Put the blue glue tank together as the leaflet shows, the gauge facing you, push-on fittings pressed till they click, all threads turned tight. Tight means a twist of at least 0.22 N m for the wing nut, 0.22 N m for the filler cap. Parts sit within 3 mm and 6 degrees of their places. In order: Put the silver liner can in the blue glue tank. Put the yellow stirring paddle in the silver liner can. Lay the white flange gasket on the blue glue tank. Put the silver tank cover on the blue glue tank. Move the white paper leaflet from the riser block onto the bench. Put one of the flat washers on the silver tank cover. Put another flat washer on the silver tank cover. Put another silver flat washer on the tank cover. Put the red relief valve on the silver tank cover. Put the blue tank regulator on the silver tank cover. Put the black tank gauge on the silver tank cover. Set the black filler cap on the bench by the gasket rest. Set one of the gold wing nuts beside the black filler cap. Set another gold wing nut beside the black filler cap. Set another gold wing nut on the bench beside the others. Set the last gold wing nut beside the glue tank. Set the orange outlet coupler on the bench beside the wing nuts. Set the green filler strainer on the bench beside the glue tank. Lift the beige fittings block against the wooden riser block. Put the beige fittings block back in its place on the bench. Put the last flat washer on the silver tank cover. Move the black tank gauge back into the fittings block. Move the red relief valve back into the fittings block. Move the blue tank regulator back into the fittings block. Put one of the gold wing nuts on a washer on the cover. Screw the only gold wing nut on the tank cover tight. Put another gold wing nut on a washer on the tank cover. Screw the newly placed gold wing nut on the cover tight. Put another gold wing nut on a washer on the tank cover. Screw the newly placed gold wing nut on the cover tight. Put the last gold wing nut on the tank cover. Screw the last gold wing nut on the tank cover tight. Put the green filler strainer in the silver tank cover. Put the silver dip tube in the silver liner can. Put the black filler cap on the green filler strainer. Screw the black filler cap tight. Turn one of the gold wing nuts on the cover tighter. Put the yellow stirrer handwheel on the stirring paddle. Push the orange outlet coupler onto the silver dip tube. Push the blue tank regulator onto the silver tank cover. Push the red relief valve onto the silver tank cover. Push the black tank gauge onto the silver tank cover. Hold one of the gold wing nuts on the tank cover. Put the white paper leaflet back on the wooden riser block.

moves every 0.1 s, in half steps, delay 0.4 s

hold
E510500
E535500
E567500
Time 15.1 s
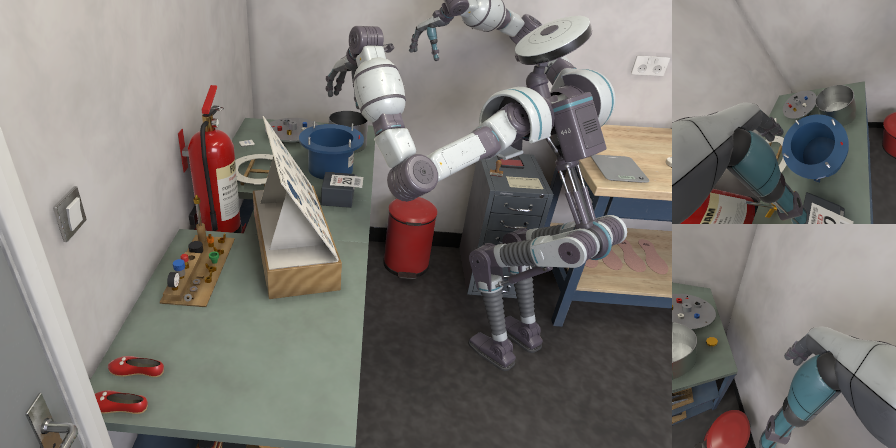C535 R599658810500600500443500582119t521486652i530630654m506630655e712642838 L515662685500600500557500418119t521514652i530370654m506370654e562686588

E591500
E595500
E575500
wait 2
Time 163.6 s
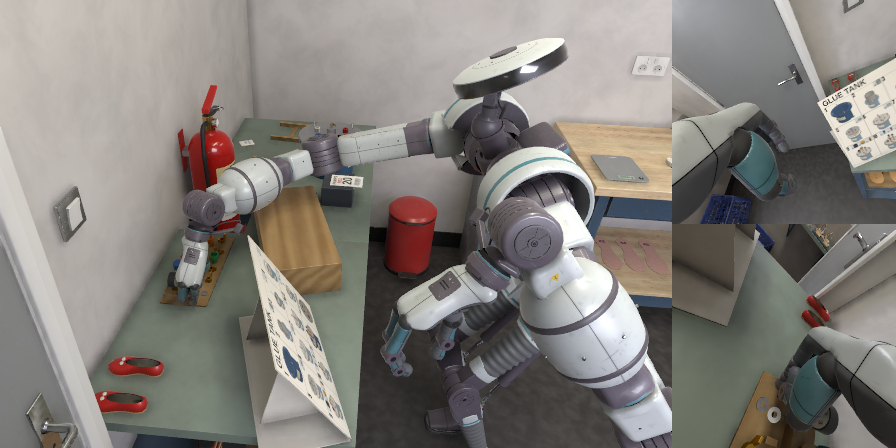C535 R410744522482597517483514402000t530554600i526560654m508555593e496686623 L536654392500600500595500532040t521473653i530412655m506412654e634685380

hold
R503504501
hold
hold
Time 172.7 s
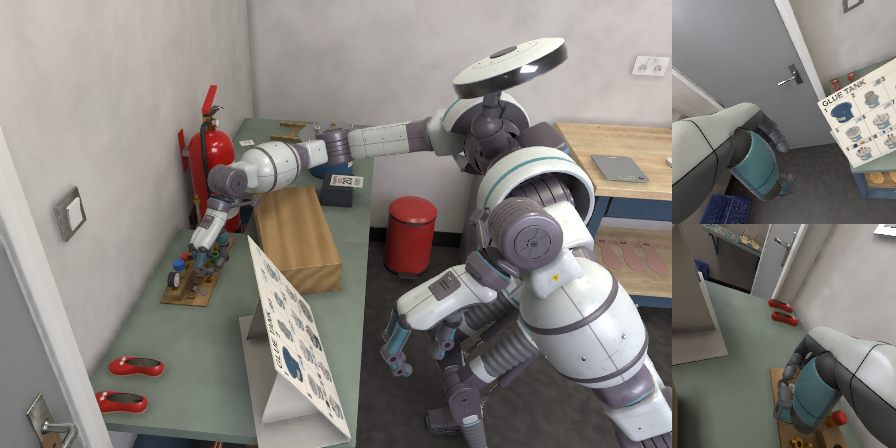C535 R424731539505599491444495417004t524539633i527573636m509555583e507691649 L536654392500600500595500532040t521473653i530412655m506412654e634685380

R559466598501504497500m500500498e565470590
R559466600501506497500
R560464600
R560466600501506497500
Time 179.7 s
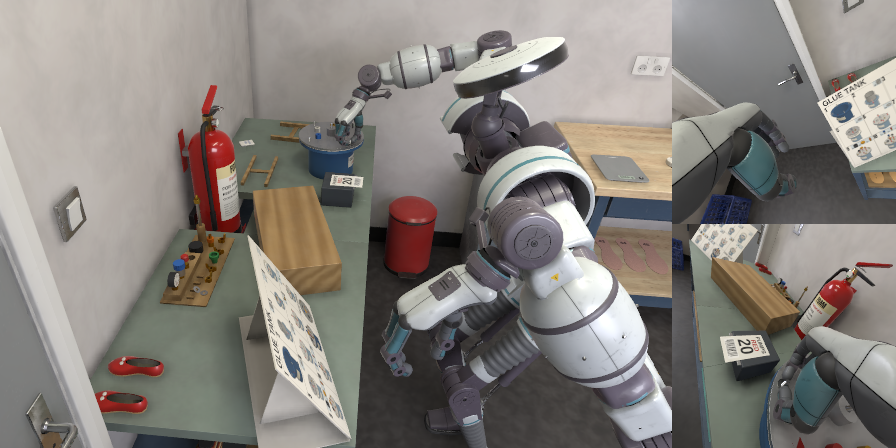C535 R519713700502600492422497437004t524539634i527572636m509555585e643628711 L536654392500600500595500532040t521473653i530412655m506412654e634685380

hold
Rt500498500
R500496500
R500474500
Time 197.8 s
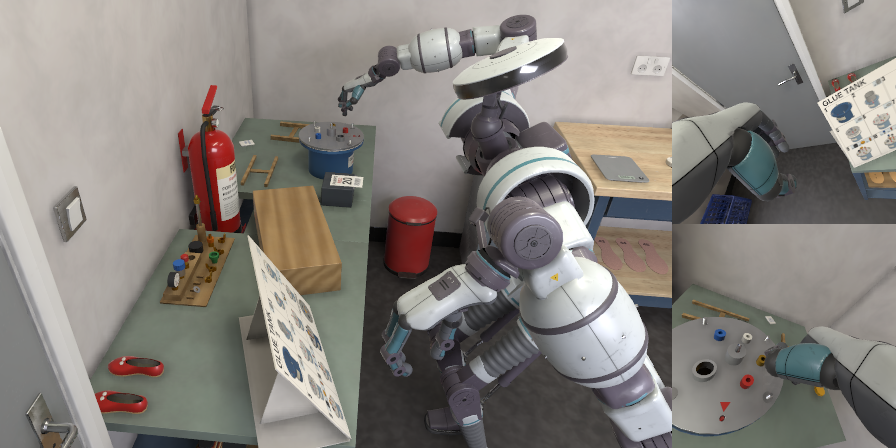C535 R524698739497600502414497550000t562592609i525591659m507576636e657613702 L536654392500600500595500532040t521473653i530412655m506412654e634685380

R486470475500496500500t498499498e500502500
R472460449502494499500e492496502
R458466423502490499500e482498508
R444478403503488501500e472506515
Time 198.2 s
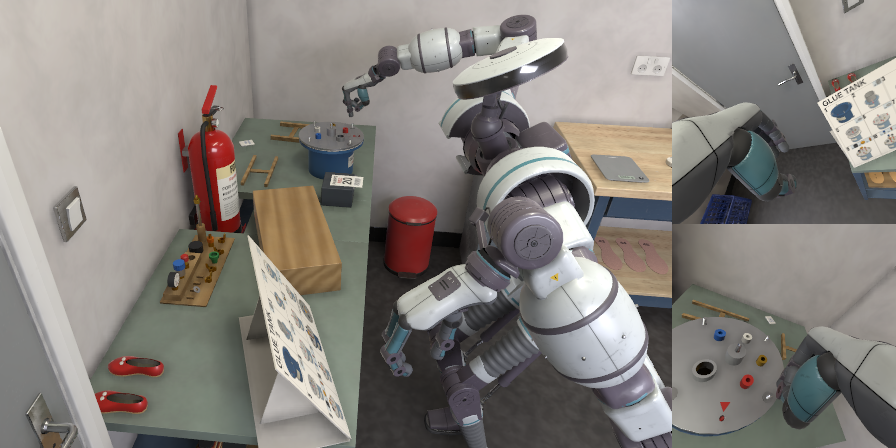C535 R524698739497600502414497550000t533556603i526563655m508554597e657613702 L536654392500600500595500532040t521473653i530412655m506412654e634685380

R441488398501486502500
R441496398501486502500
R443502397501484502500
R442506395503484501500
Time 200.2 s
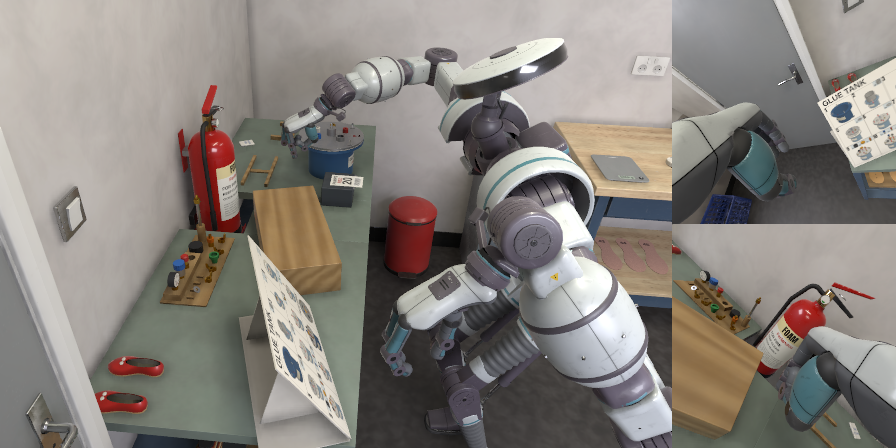C535 R472698646488599507402489483000t530555600i526560654m508554593e595647718 L536654392500600500595500532040t521473653i530412655m506412654e634685380

R445522400501468506500
R444522398501470506500
R444522398501470506500
R445522400500472504500
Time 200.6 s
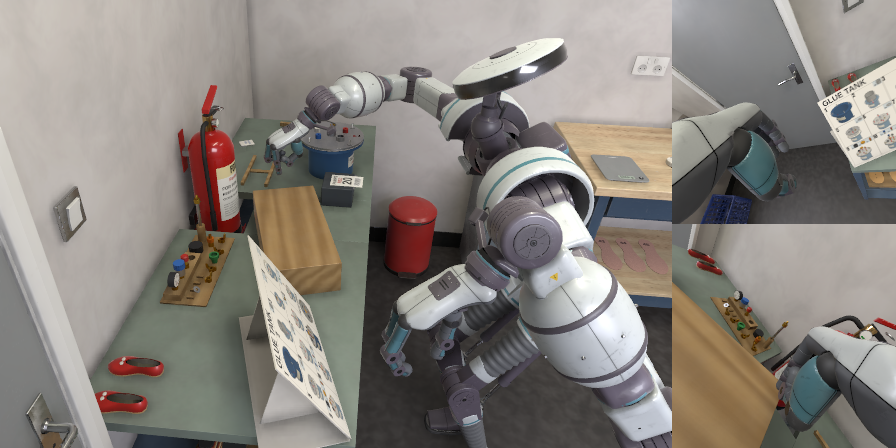C535 R460702625483598506409487460000t530555600i526560654m508554593e575661714 L536654392500600500595500532040t521473653i530412655m506412654e634685380

R444522403500472504500e418542442
R443524401498474505500e420536437
R443522401498476505500e422534433
R445524400500480504500e425534430
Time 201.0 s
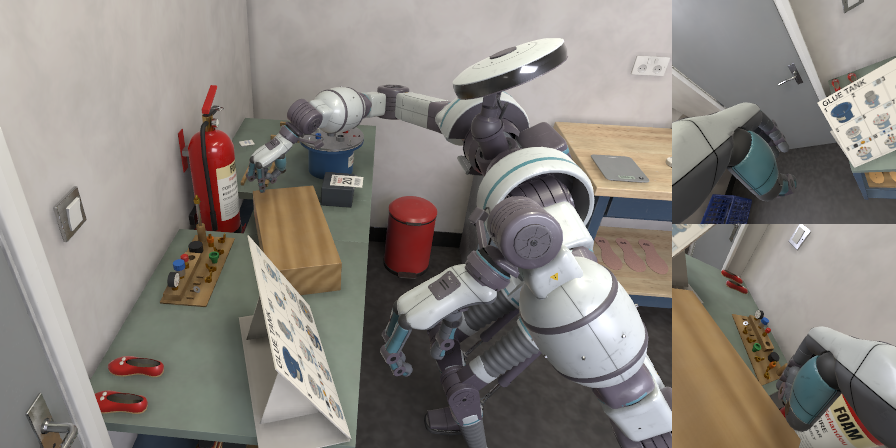C535 R449707604479598503421485441000t530555600i526560654m508554593e555674704 L536654392500600500595500532040t521473653i530412655m506412654e634685380

R445524400500480504500
R445524400498482505500
R444526403498484505500
R444528403500486504500
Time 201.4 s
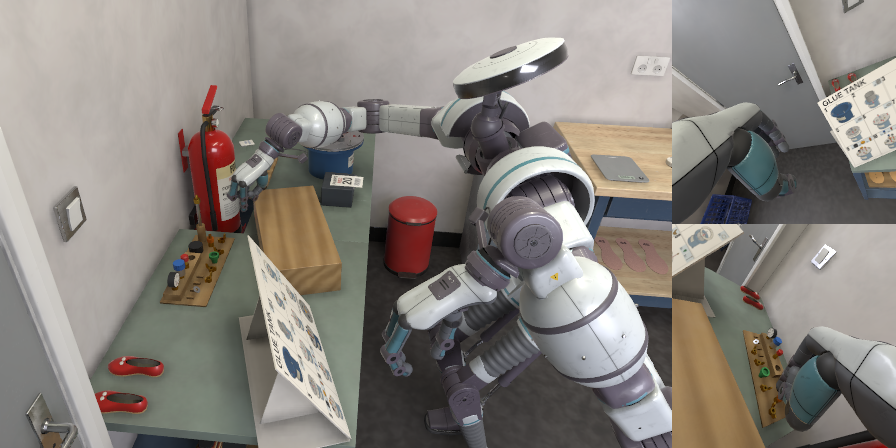C535 R437711584476597499434483427000t530555600i526560654m508554593e538683691 L536654392500600500595500532040t521473653i530412655m506412654e634685380

R444528403499486503500e439518415
R444532403499488503500e444516415
R446538406499488503500e450518413
R458544423499490503500e464520426
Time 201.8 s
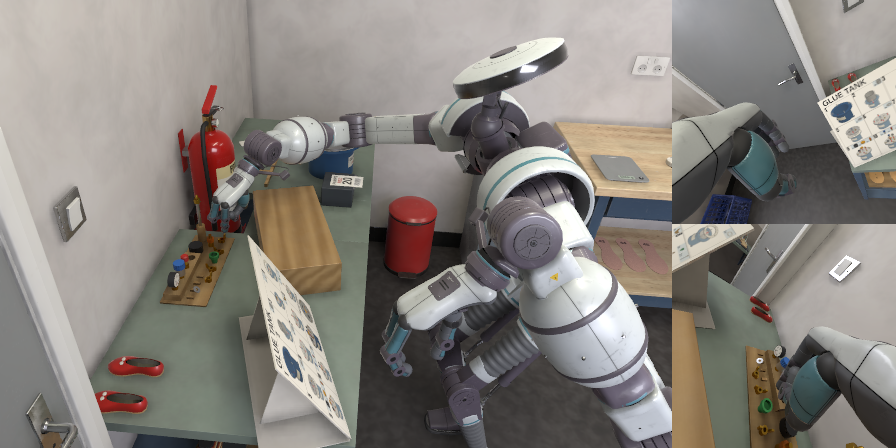C535 R425716563474596495444481419000t530555600i526560654m508554593e523689675 L536654392500600500595500532040t521473653i530412655m506412654e634685380

R469546448497492504500e481520449
R484536475
R494520494499500503500
hold
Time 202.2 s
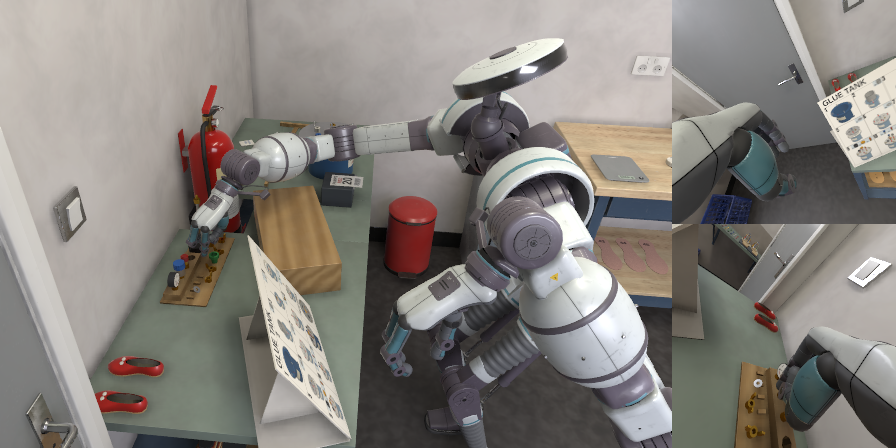C535 R414723543474596493453481414000t530555600i526560654m508554593e511693656 L536654392500600500595500532040t521473653i530412655m506412654e634685380

hold
R500504500
R502522499
R502542499
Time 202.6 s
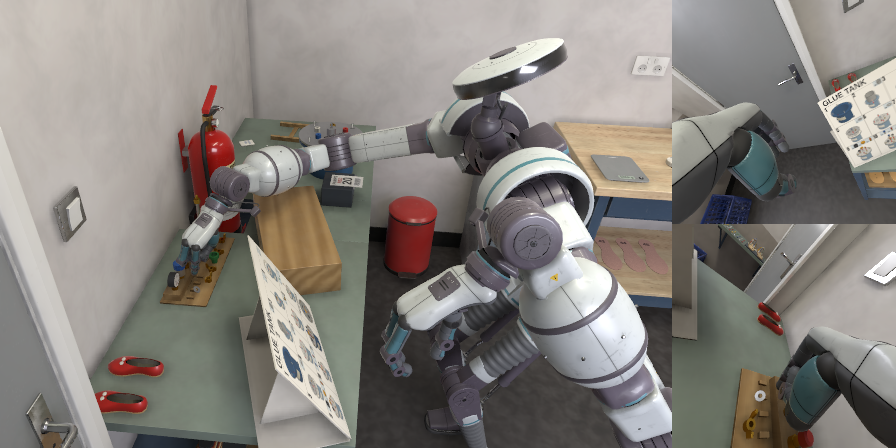C535 R410730535473596491456479413000t530555600i526560654m508554593e508695649 L535654392500600500595500532040t521473653i530412655m506412654e634685380

R502548499
R502538499500498500500
R500530500
R501528502
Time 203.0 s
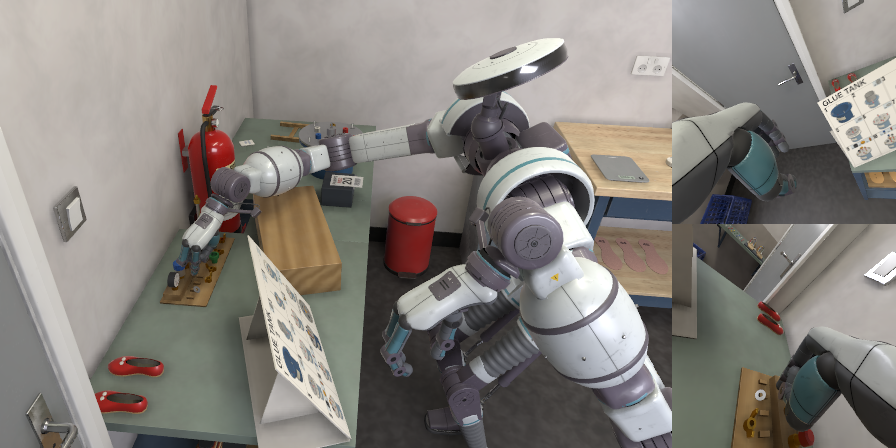C535 R410731535472596491456479413000t530555600i526560654m508554593e509696649 L536654392500600500595500532040t521473653i530412655m506412654e634685380

R500518500
R500506500
hold
hold
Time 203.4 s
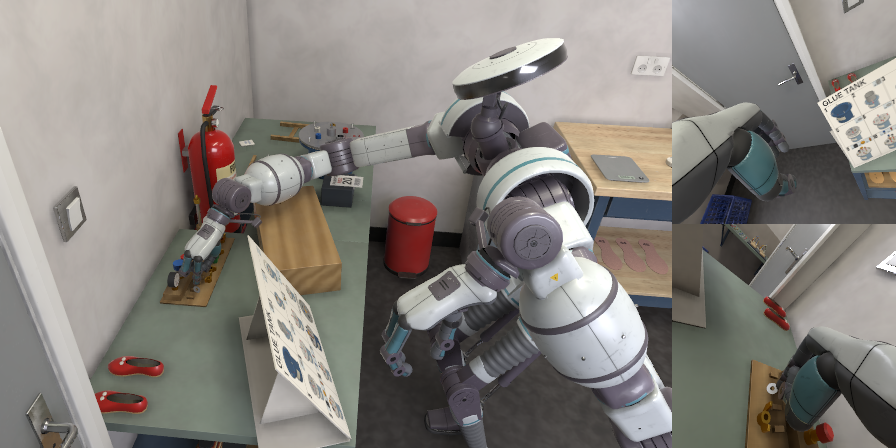C535 R410740535472596491457479412000t530555600i526560654m508554593e510700648 L536654392500600500595500532040t521473653i530412655m506412654e634685380

hold
R500500500
R500502500500502500500
hold
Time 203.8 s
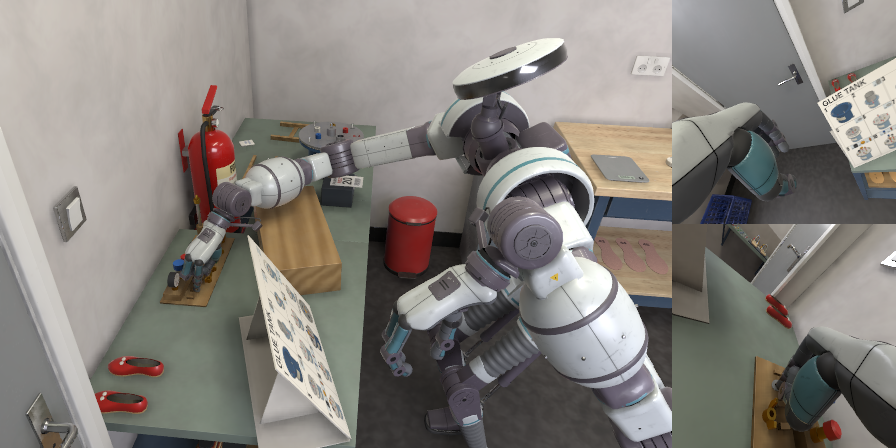C535 R410742535472596491457479412000t530555600i526560654m508554593e511701648 L536654392500600500595500532040t521473653i530412655m506412654e634685380

R500504500
hold
R500504500
R504506498i500499500
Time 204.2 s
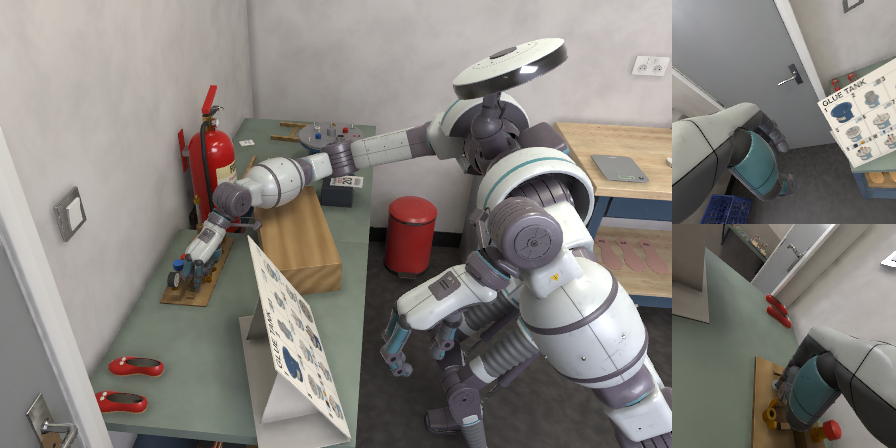C535 R410742535472596491457479412000t530555600i526560654m508554593e511701648 L536654392500600500595500532040t521473653i530412655m506412654e634685380

R508506498
R512508498
R511506496
R514506492
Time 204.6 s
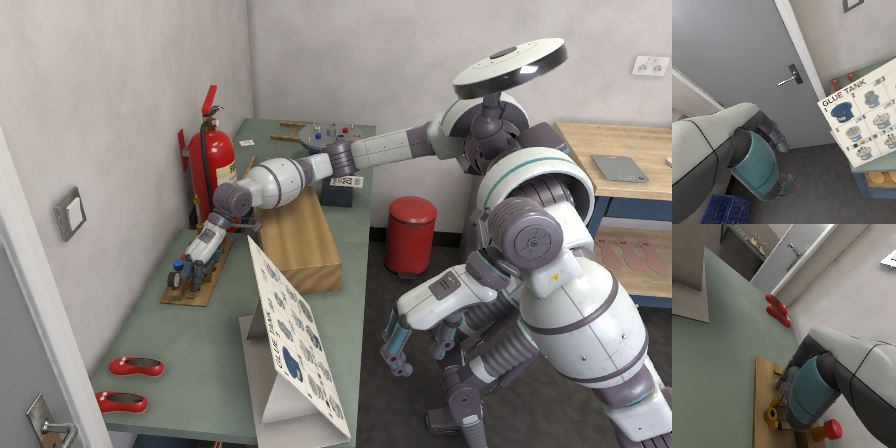C535 R410742535472596491456479413000t530555600i526560654m508554593e511701648 L536654392500600500595500532040t521473653i530412655m506412654e634685380

R518506488
R517504486
R515500485
R510500490
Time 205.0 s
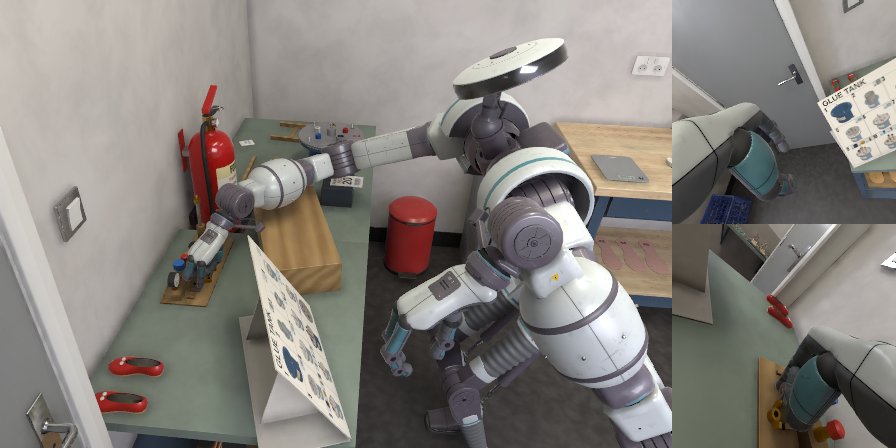C535 R412743535472596491456479413000t530554600i526560654m508554593e511702648 L536654392500600500595500532040t521473653i530412655m506412654e634685380

R505500497500498500500
hold
hold
R500474500
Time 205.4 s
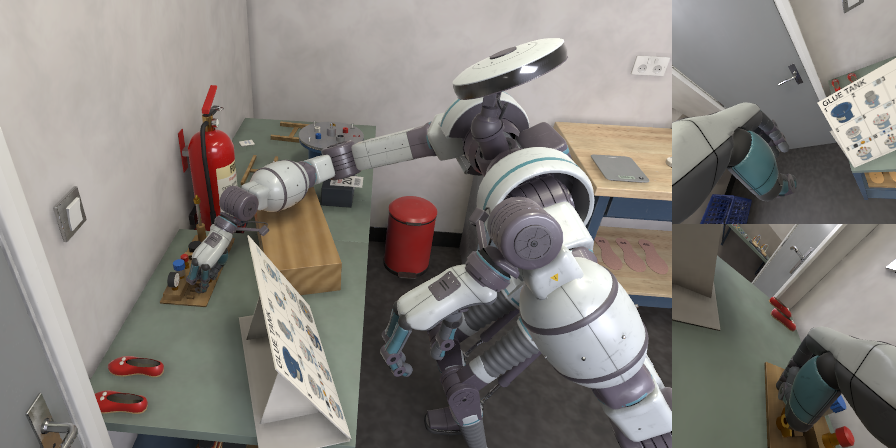C535 R415743532472596491456479413000t530554600i526560654m508554593e512703648 L536654392500600500595500532040t521473653i530412655m506412654e634685380

R499448498
R499434498
R500446500
R501466502
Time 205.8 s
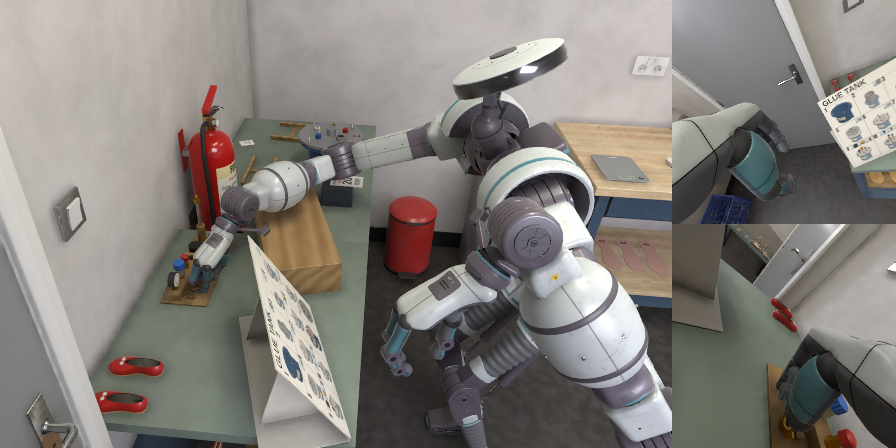C535 R416743532472596491457479412000t530554600i526560654m508554593e512703648 L536654392500600500595500532040t521473653i530412655m506412654e634685380

hold
hold
hold
R485520506
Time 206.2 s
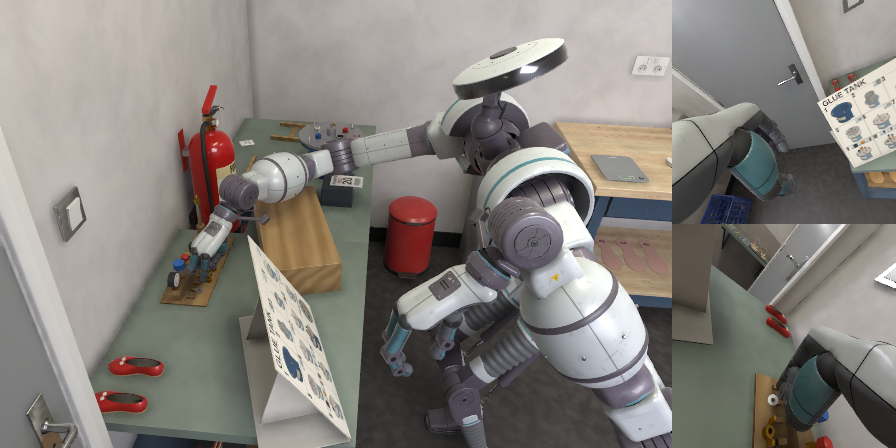C535 R416732532472596491457479412000t530554600i526560654m508554593e510699649 L536654392500600500595500532040t521473653i530412655m506412654e634685380

R474538514500502500500
R474546514
R482538510e504506498
R491532505
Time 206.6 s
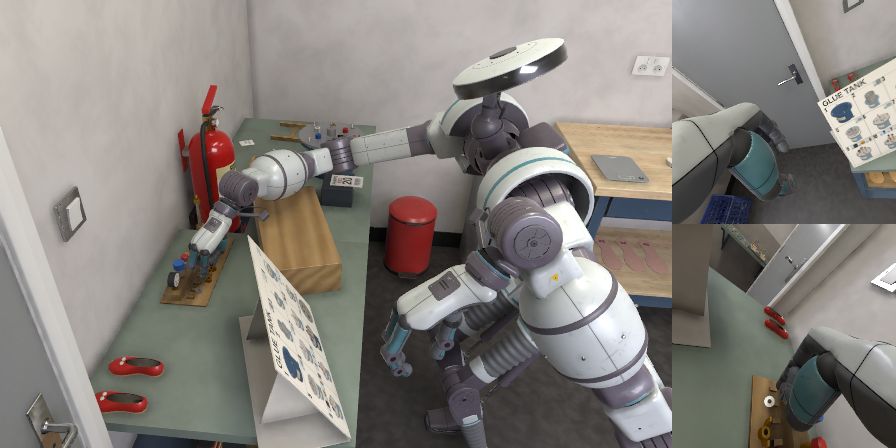C535 R416731532472596491457479412000t530554600i526560654m508554593e510699649 L536654392500600500595500532040t521473653i530412655m506412654e634685380

R496526502
R500520500
hold
hold
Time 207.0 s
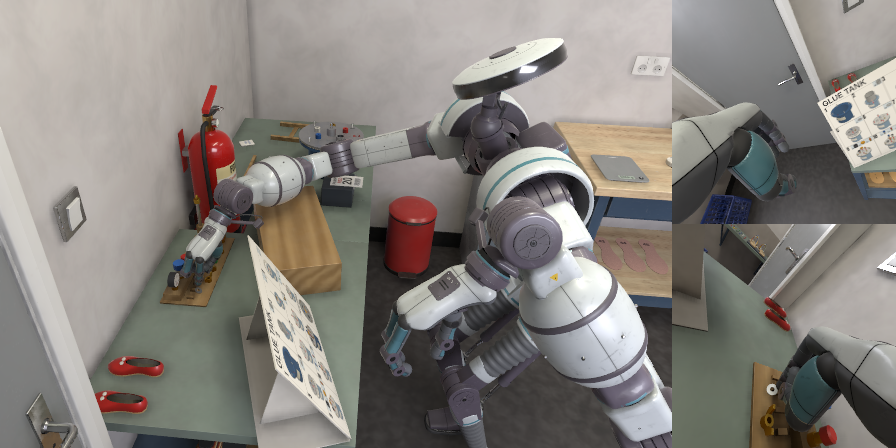C535 R411740534472596491456479413000t530554600i526560654m508554593e510701648 L535654392500600500595500532040t521473653i530412655m506412654e634685380

hold
hold
hold
hold
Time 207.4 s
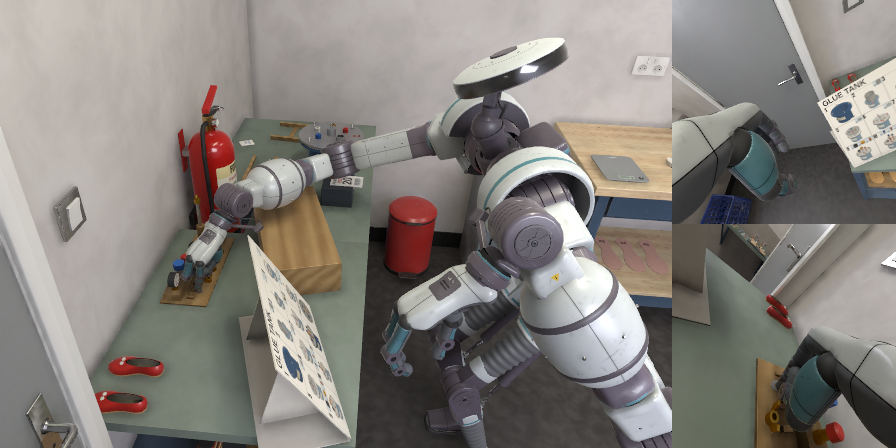C535 R411742534472596491456479413000t530554600i526560654m508554593e511702647 L536654392500600500595500532040t521473653i530412655m506412654e634685380

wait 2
R500504500
R504506500
R508506498
R510506497
R509506495
R511504494
R510502492
